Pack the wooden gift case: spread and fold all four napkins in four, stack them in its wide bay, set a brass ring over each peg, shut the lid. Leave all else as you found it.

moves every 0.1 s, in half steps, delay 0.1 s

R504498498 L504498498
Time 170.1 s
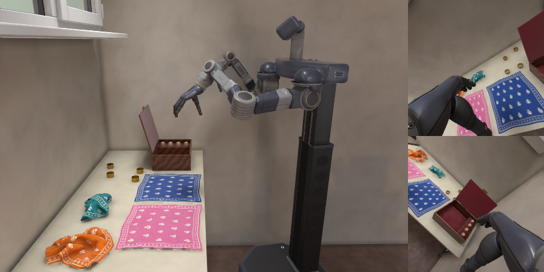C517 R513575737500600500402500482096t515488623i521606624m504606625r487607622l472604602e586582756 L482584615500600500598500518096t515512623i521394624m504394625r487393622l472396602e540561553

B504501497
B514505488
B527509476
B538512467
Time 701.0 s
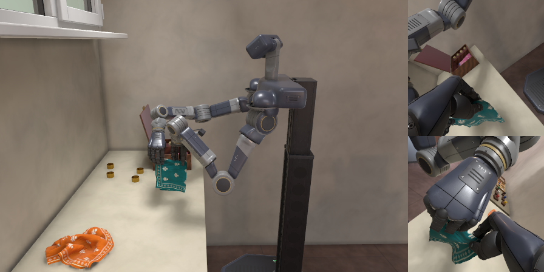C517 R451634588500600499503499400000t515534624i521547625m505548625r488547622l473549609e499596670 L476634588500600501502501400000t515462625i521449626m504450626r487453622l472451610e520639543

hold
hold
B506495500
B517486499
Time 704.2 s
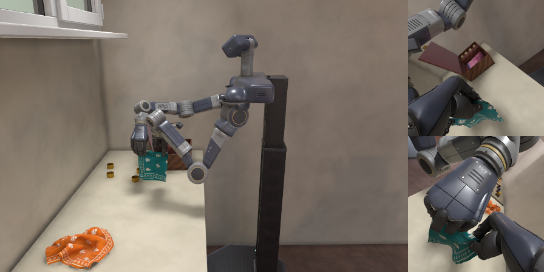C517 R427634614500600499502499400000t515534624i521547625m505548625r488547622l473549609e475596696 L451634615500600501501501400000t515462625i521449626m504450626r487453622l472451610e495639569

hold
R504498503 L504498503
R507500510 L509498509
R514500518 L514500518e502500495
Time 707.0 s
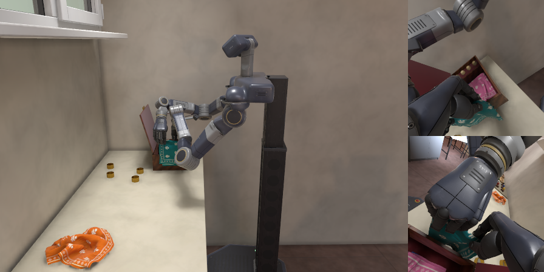C517 R443640677500600498502498400000t515534624i521547625m505548625r488547622l473549609e503610740 L468640677500600501502501400000t515462625i521449626m504450626r487453622l472451610e482631588

hold
R502498499
hold
hold
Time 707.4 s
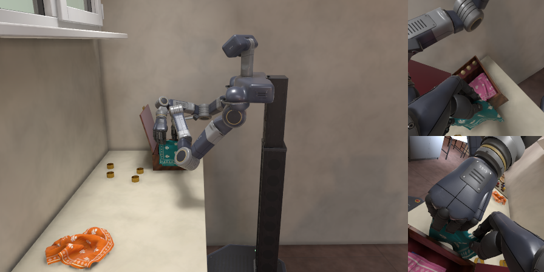C517 R443640676500600498502498400000t515534624i521547625m505548625r488547622l473549609e503610740 L468640677500600501502501400000t515462625i521449626m504450626r487453622l472451610e482631588

hold
hold
hold
hold
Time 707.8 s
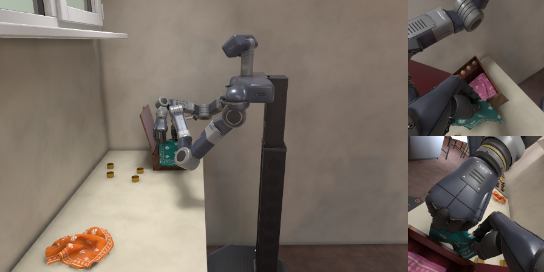C517 R443640676500600498502498400000t515534624i521547625m505548625r488547622l473549609e503610740 L468640677500600502502502400000t515462625i521449626m504450626r487453622l472451610e482631588

hold
hold
hold
hold
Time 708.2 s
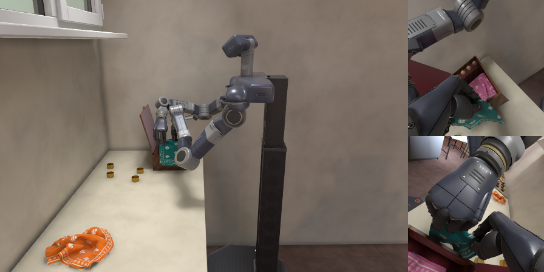C517 R443640676500600498502498400000t515534624i521547625m505548625r488547622l473549609e503610740 L468640677500600502502502400000t515462625i521449626m504450626r487453622l472451610e482631588

hold
R501504522 L502506524
R500510547 L500512547
R500518559 L501518556
R499522557 L501522556
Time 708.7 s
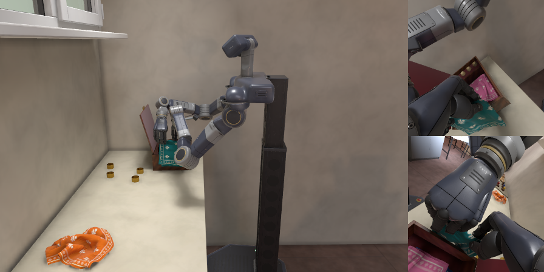C517 R443642683500600499502499400000t515534624i521547625m505548625r488547622l473549609e506611742 L468642684500600501502501400000t515462625i521449626m504450626r487453622l472451610e481629593

R501526552 L501526554
R501528549e515502510 L501528549
R500530550e513498511 L501530549
R500528550 L501530549
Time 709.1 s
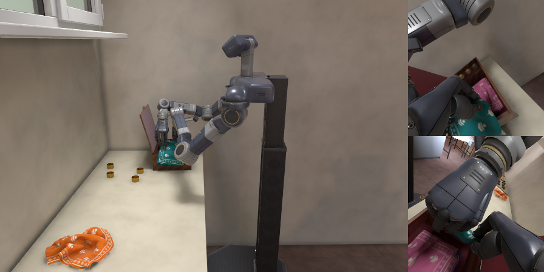C517 R443648695500600498502498400000t515534624i521547625m505548625r488547622l473549609e510612744 L468648695500600501502501400000t515462625i521449626m504450626r487453622l472451610e481628601

R500528550 L502530551
R500530550 L501530549
R500530550 L501532549
R500530547 L501532549
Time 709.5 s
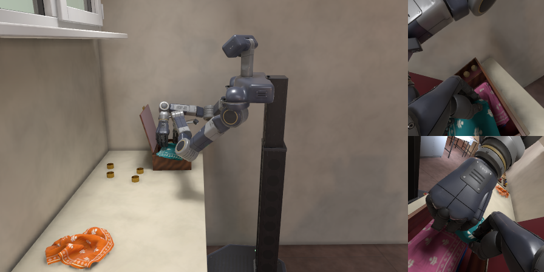C517 R443655706500600498502498400000t515534624i521547625m505548625r488547622l473549609e513613745 L467655707500600501502501400000t515462625i521449626m504450626r487453622l472451610e482625608

R500532547 L501532549
R499534546 L502532546
R500532538 L503534539
R502530529e496496500 L503532530
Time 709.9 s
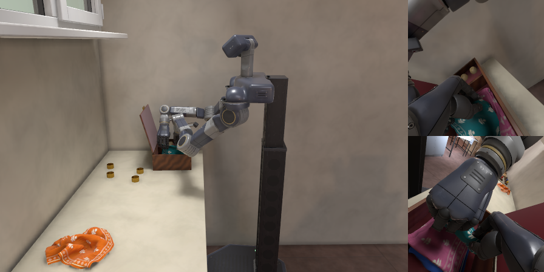C517 R442662717500600498502498400000t515534624i521547625m505548625r488547622l473549609e514614745 L467662717500600501502501400000t515462625i521449626m504450626r487453622l472451610e484623617

R500524518 L501526520
R501516511 L501518511
R502508504 L502510504
hold
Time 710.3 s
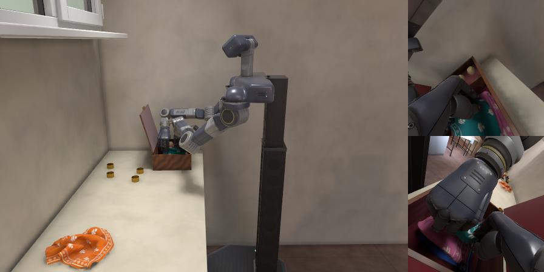C517 R442668721500600498502498400000t515534624i521547625m505548625r488547622l473549609e514614745 L467668721500600501502501400000t515462625i521449626m504450626r487453622l472451610e485622620

hold
R501498497 L504498498
Rt505539480
Rt504533485i498485492m500494496r500503500l499503500 Lt504465482i498518491m500509494r500497500l500497500
Rt501514495i500501498m499506499r500508500l498511501 Lt502487494i499502498m500497498r500493499l499490500
Rt500498500i500514501m499515501r500516500l499517500 Lt500506499i500488501m500488500r499484500l500485500
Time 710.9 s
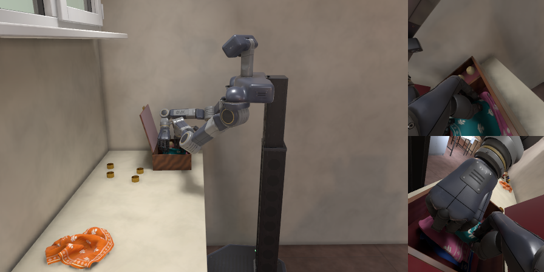C517 R442668721500600498502498400000t516535624i521548625m504548625r488548622l472550609e514614745 L467668722500600501502501400000t515461625i521448626m503450626r487451622l472449610e486622620

Rt499493501i499517501m500513500r500513500 Lt500512500i500488500m501487500r500488500
Rt499489501i499516500m500515500r500508499 Lt500515500i500486499m501485500r501491500
Rt499493501i500508500m500507500r500506500l501505500 Lt500509501i500493499m500493500r501494500l501495500
Ri500502500m500503501r500504500 Lt500502500i500498500m500497500
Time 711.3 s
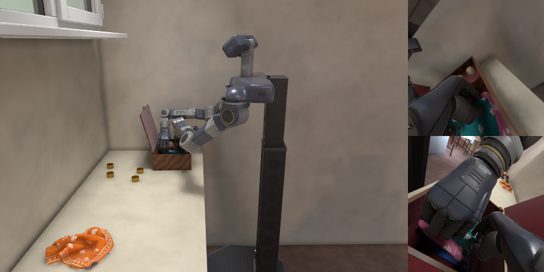C517 R442668721500600498502498400021t515529624i521566625m504565625r488562621l472566609e514614745 L467668722500600501502501400022t515472624i521435625m504435625r487438622l472435610e486622620

Ri500499500 Li500501500m500501500
Rm500499500
Ri500499500
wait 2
R502492499 L501492497
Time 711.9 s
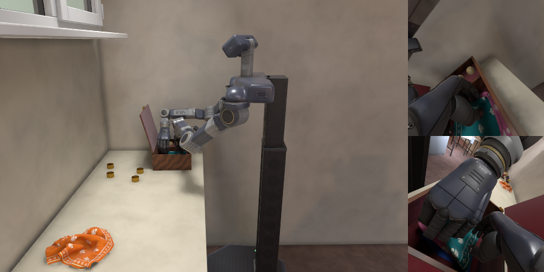C517 R442668721500600498502498400023t515528625i521565625m504566625r488566622l472568609e514614745 L467668722500600501502501400022t515472624i521435625m504434625r488434622l473433610e486622620

R502486499 L501486497
R501476497 L501476497
R503468496 L504466498
R503460496 L504458498
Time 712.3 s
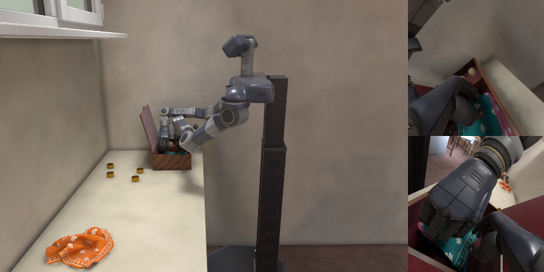C517 R442663721500600499502499400023t515528625i521565625m504566625r488566622l472568609e514613746 L467663722500600502502502400022t515472624i521435625m504434625r488434622l473433610e485621620

R503454496 L503456496
R502452495 L502454495
R502452492 L501452493
R502456490e495480507 L502456490
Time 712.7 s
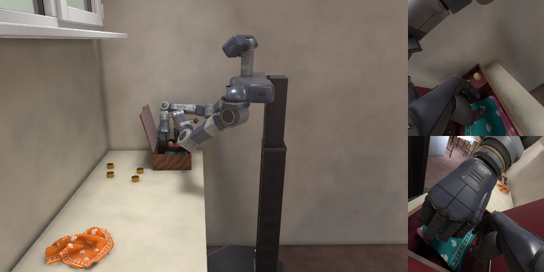C517 R442653720500600499502499400023t515528625i521565625m504566625r488566622l472568609e513610747 L467653721500600502502502400022t515472624i521435625m504434625r488434622l473433610e483618620

R503462489e495480507 L502464490
R503472489 L502472492
R502480492 L503478494
R502488495 L502488495
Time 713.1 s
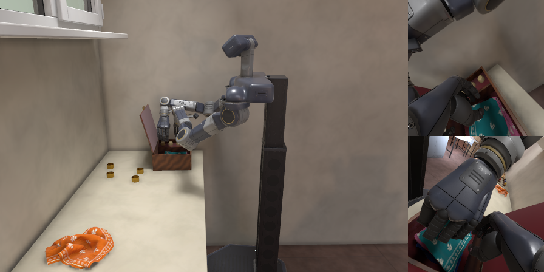C517 R442647719500600499502499400023t515528625i521565625m504566625r488566622l472568609e513607749 L467647720500600501502501400022t515472624i521435625m504434625r488434622l473433610e481617620

hold
hold
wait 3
R503498496 L503498496
R502498495
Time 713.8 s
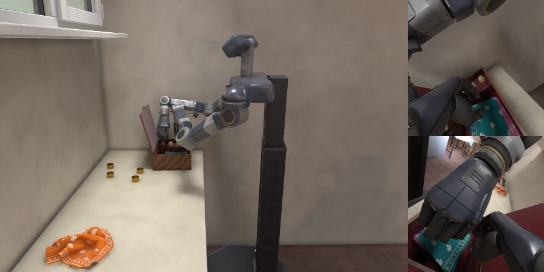C517 R442647719500600498502498400023t515528625i521565625m504566625r488566622l472568609e513607749 L467647720500600501502501400022t515472624i521435625m504434625r488434622l473433610e481617620

L503498496
L503498496
hold
hold
B500504500
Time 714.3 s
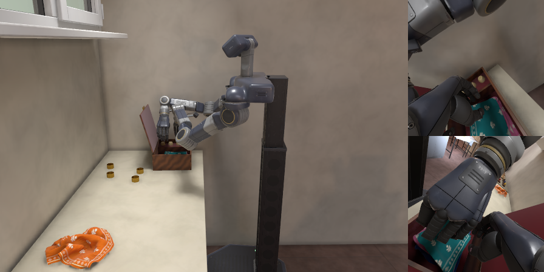C517 R442647718500600498502498400023t515528625i521565625m504566625r488566622l472568609e513607748 L467647719500600501502501400022t515472624i521435625m504434625r488434622l473433610e481617619

B499511500
B498520500
B497530500
B496538501
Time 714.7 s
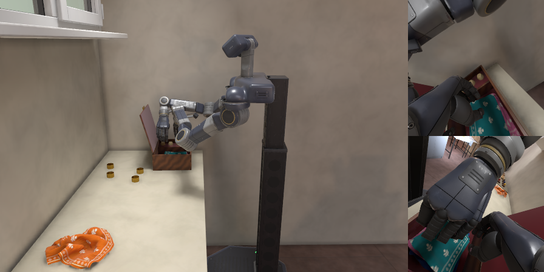C517 R442647711500600498502498400023t515528625i521565625m504566625r488566622l472568609e512607740 L467647712500600501502501400022t515472624i521435625m504434625r488434622l473433610e481617611

B495546501
B494552501
B494558500
B494562501
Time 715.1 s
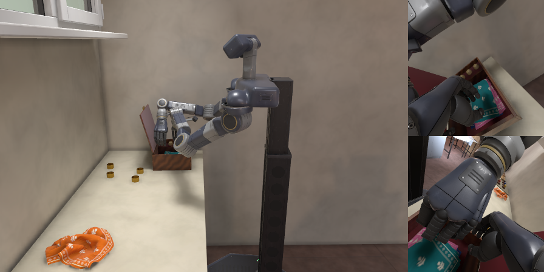C517 R442647687500600498503498400023t515528625i521565625m504566625r488566622l472568609e512607718 L467647689500600501502501400022t515472624i521435625m504434625r488434622l473433610e481617589

B493565501
B493567501
B493569501
B493568501
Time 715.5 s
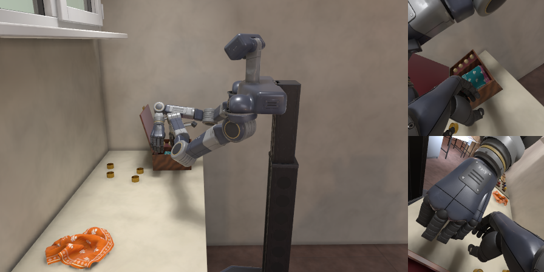C517 R441647658500600498503498400023t515528625i521565625m504566625r488566622l472568609e511607688 L466647659500600501503501400022t515472624i521435625m504434625r488434622l473433610e480617559

B493566501
B494563501
B494559500
B494553500
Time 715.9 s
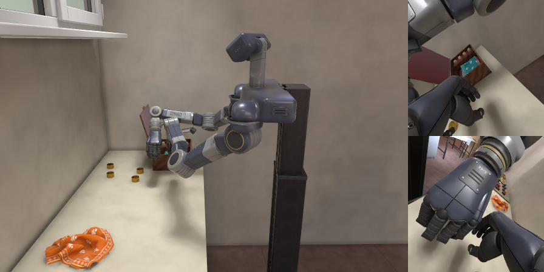C517 R440647629500600499503499400023t515528625i521565625m504566625r488566622l472568609e511607660 L465647631500600502503502400022t515472624i521435625m504434625r488434622l473433610e480617531

B495547501
B496540501
B497532500
B498523500
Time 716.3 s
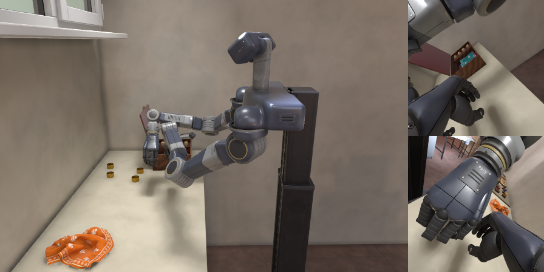C517 R440646611500600499503499400023t515528625i521565625m504566625r488566622l472568609e510607642 L465646612500600502503502400022t515472624i521435625m504434625r488434622l473433610e480617513

B499514500
hold
hold
hold
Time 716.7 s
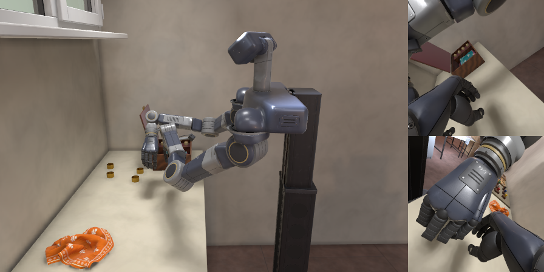C517 R440647607500600499503499400023t515528625i521565625m504566625r488566622l472568609e510607638 L465647609500600502503502400022t515472624i521435625m504434625r488434622l473433610e480617509

hold
hold
hold
hold
